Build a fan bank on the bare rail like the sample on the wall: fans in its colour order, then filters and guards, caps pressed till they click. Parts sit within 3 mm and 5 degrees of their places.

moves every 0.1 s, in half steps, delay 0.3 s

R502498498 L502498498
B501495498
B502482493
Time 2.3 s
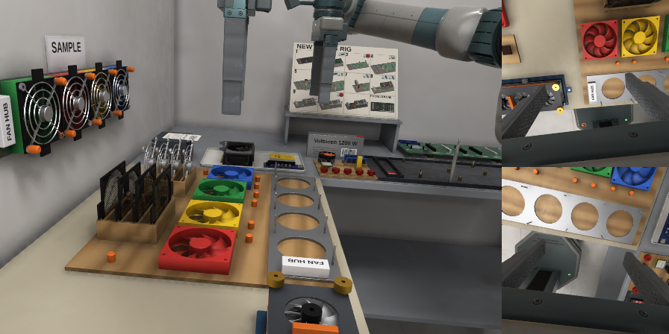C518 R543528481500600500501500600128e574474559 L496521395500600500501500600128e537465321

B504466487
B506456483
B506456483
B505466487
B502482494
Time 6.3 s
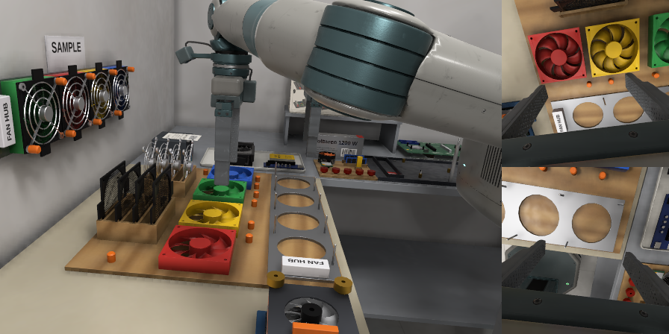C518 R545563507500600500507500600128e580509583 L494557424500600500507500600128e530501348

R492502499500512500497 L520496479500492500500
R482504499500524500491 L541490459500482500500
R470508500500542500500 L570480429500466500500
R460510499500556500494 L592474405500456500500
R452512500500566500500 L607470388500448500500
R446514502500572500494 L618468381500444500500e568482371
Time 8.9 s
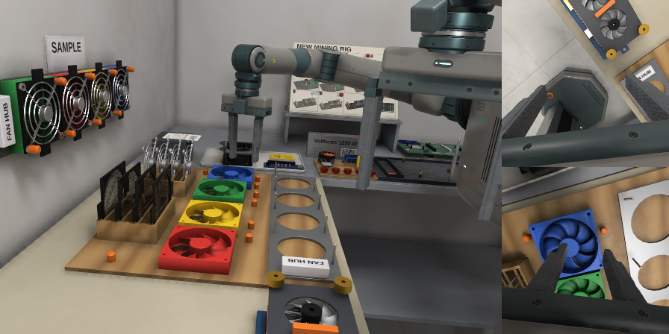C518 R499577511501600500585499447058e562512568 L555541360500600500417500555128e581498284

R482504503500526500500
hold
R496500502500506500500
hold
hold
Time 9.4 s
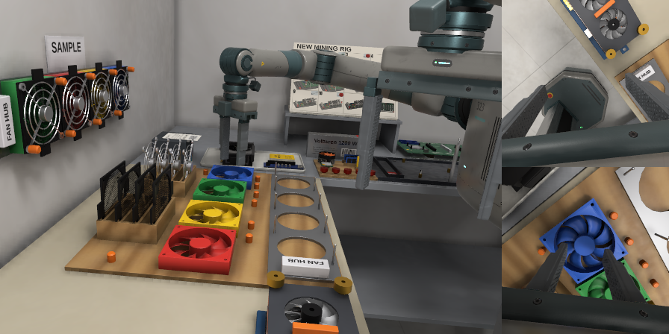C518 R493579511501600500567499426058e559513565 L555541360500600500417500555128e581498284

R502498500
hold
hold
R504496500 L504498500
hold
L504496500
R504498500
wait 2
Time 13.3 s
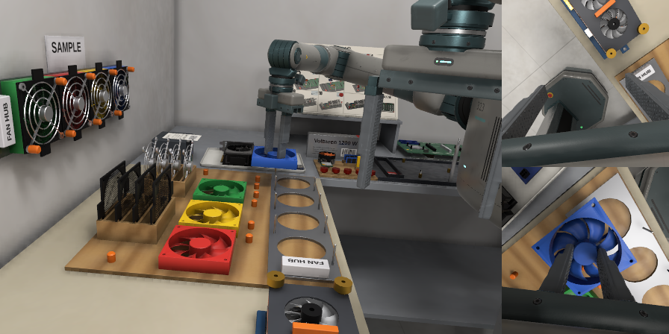C518 R528572511498600501566501425039e577510581 L555541361500600500417500555128e581498284

hold
hold
hold
hold
R502504500
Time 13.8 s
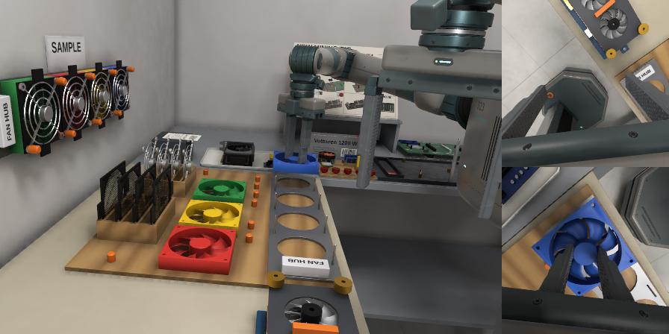C518 R537575510500600500566501425039e580511583 L555541361500600500417500555128e581498284

R504510500
R504514500
R502516500
R502516500
R502516500
R502514500
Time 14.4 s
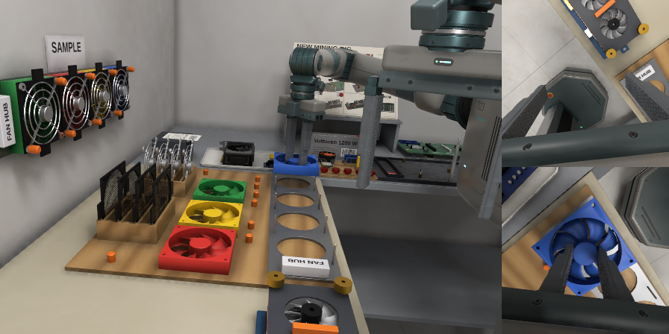C518 R537577510500600500566501425039e580512584 L555541361500600500417500555128e581498284

hold
hold
hold
hold
hold
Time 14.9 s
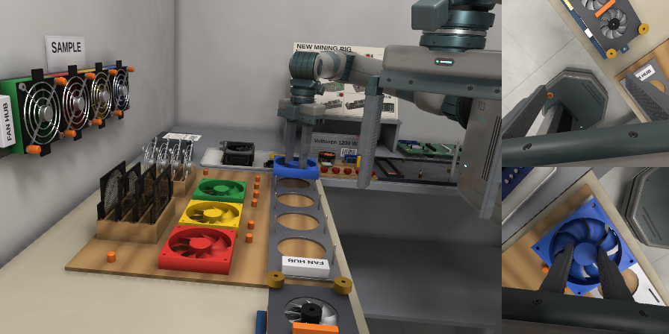C518 R537578510500600500566501425039e580513584 L555541360500600500417500555128e581498284

R502518500
R502534500
R502548500
R502558502
R502562502
R502560502
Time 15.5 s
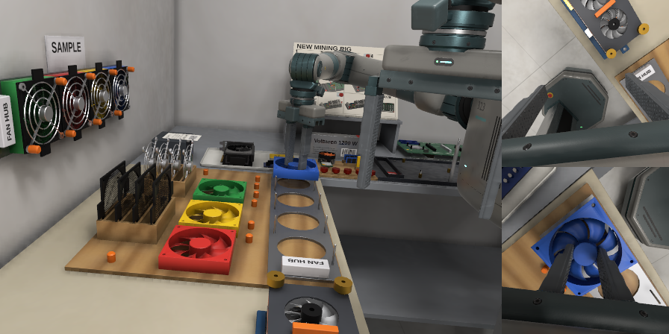C518 R537581510500600500566501425040e580514584 L555541360500600500417500555128e581498284

R502548502
hold
hold
hold
hold
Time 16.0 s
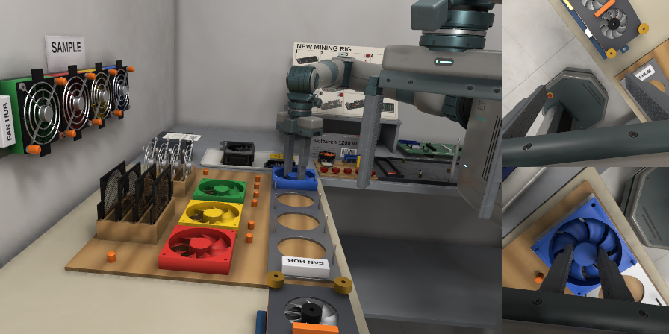C518 R537588510500600500566500425040e580518584 L555541360500600500417500555128e581498284

hold
R502512502
R502502502502500500517
R502500502e498490498
Re498492498 Le502494500
hold
R506494496
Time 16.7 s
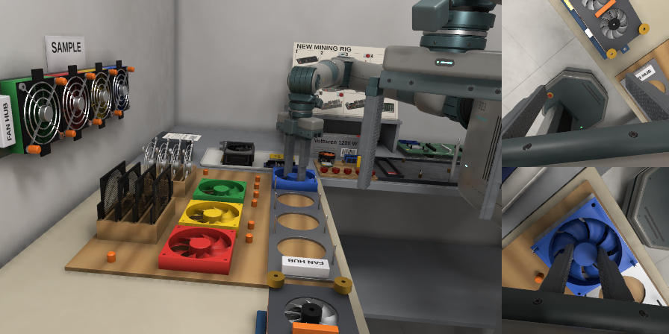C518 R537588511500600501566500425055e580517584 L555541360500600500417500555128e581498284

R504474498
R500448498
R487424493
R471416482
R441436463
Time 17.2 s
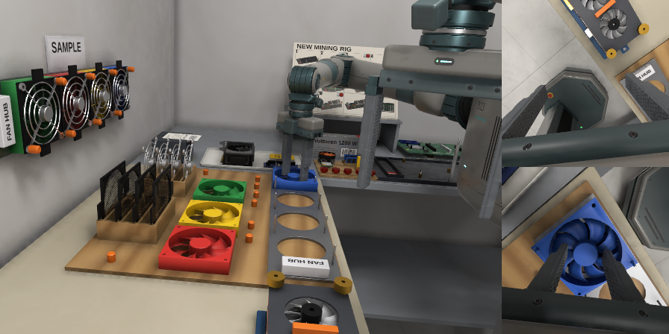C518 R537586510500600501566501425057e579515584 L555541360500600500417500555128e582497284

R412466443 L502500500
R385492427e402490416
R368508417e395494402
R358514413e394496389
R356516413
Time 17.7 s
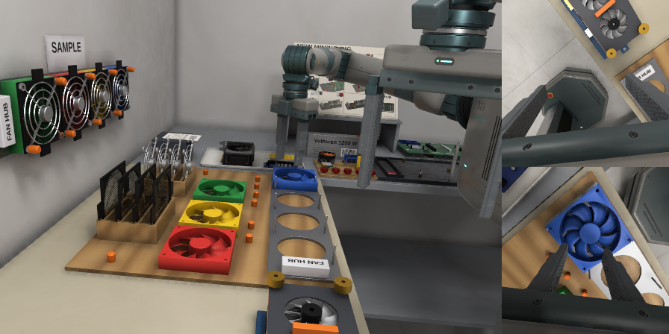C518 R528574505500600501566500425057e570510575 L555541361500600500417500555128e582497284

R360514413
R370514420
R393512433498500504500
R418510449
R448506470
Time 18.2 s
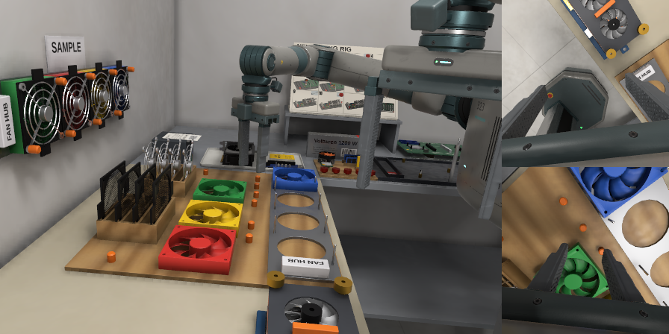C518 R501577489501600501566500425057e550510554 L555541360500600500417500555128e582497284

hold
R490500495500500502500
hold
hold
hold
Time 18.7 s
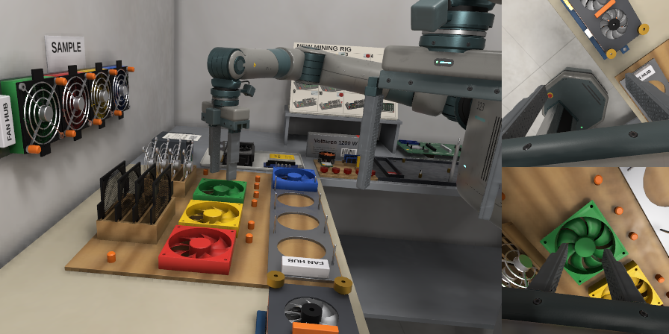C518 R488579480500600500566500425057e545512544 L555541360500600500417500555128e582497284

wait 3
R502500504
hold
hold
R502498502
hold
hold
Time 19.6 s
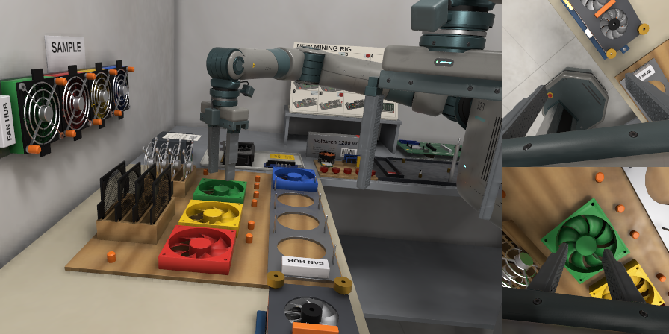C518 R488579481500600500566500425057e545512544 L555541360500600500417500555128e582497284

R504520500
R504542500
R506558500
R504556502
R504538502
hold
R502506500
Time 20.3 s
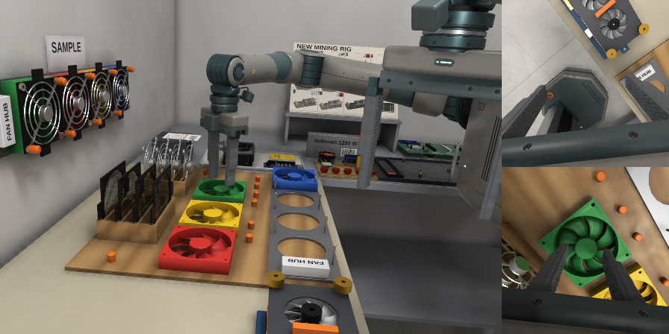C518 R488586480500600500566500425057e544515544 L555541360500600500417500555128e582497284

hold
hold
hold
R502498502500500500460
R502498502500500500460
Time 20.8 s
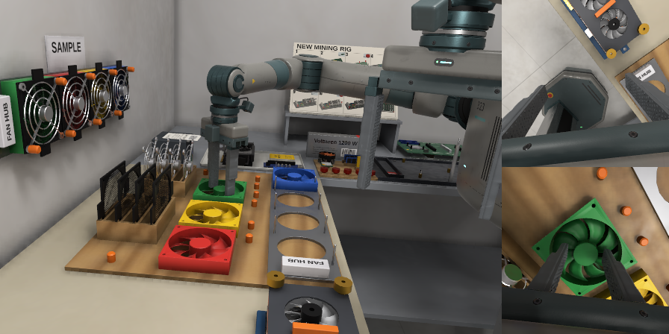C518 R488589480500600500566500425057e544517544 L555541360500600500417500555128e582497284

R502498502500500500460
R502498502500500500490
R502494502500500500490
R502474500500500500490
R502448500
R507418492
R515402483
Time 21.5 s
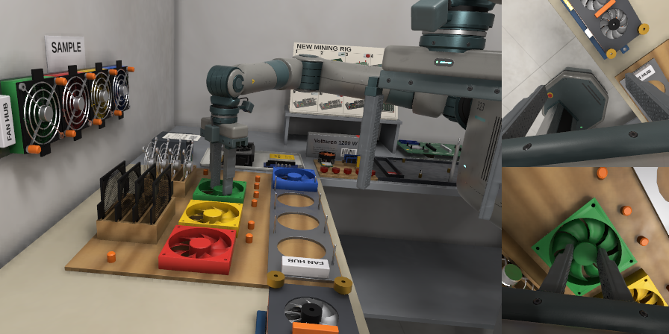C518 R488588481500600500566500425039e544517544 L555541360500600500417500555128e582497284

R533418456
R554444428e490462469
R572472399
R586488380
R594494371
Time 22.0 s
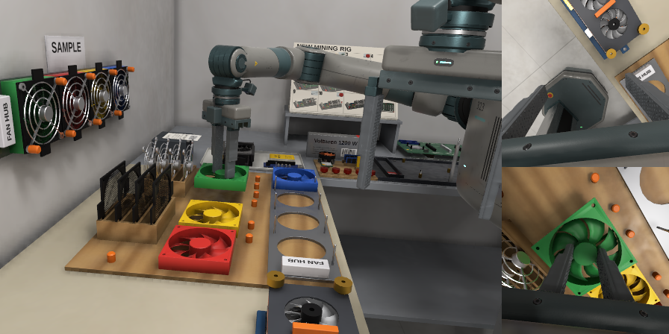C518 R491574477500600500566500425039e544509542 L555541360500600500417500555128e582497284

R599496365
R599496363
R599498363
R599498365
R597498367
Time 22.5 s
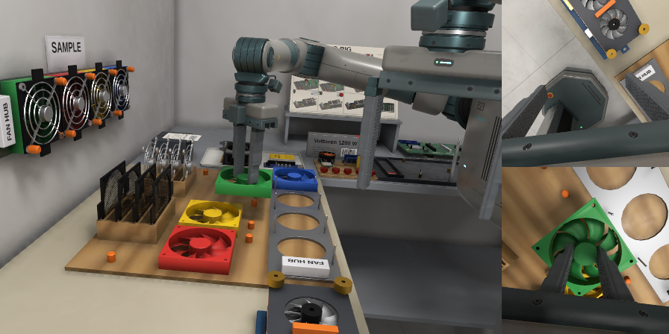C518 R508572451500600501566501425039e539506530 L555541360500600500417500555128e582497284

R592498377
R581500388e486488401
R565508413
R547516437
R529514464
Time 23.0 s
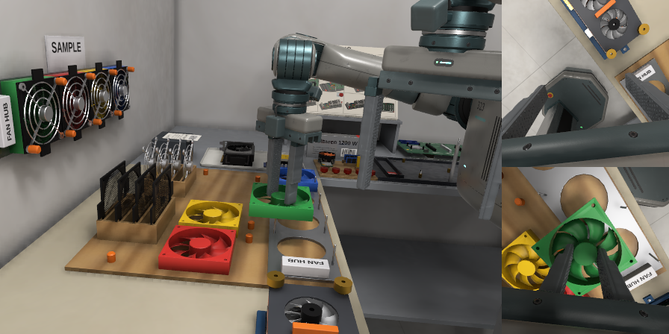C518 R524572428500600501566501425039e535503510 L555541360500600500417500555128e582497284

hold
hold
R504500500
hold
hold
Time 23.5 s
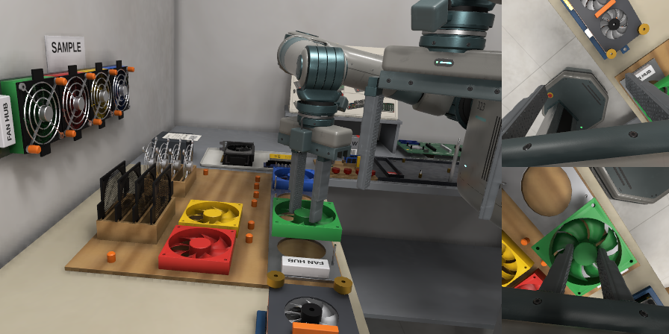C518 R531575418500600501566500425039e534503502 L555541360500600500417500555128e581497284

R500504502
R500510502
R500514502
R500516502
R502516502
R502516502
